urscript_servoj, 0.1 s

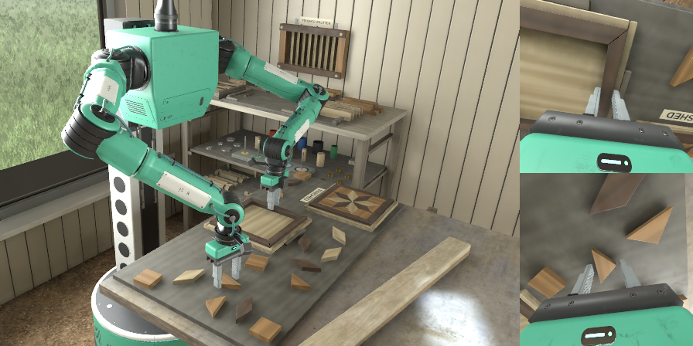R joints 82 49 -118 93 82 -56 -119, 568 -324 757, 0 0 -100, -22 -98 0, 50. L joints 64 35 -100 113 59 -77 83, 439 111 766, 1 0 -100, 0 100 0, 22. Torso joints 661. Base. Camera 1193 -1166 1511, -50 78 -39, 83 56 5
servoj([1.4326, 0.8495, -2.0574, 1.6199, 1.4277, -0.9859, -2.0833]) # right
rq_move(138) # right
servoj([1.1158, 0.6141, -1.7369, 1.9691, 1.0373, -1.3418, 1.4507]) # left
rq_move(203) # left
set_torso([0.661])
set_base([0.000, 0.000, 0.0000])

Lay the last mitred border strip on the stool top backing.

servoj([1.4341, 0.8472, -2.0594, 1.6213, 1.4222, -0.9891, -2.0767]) # right
servoj([1.1161, 0.6141, -1.7369, 1.9689, 1.0381, -1.3427, 1.4503]) # left
rq_move(217) # left
set_base([0.000, 0.000, 0.0003])
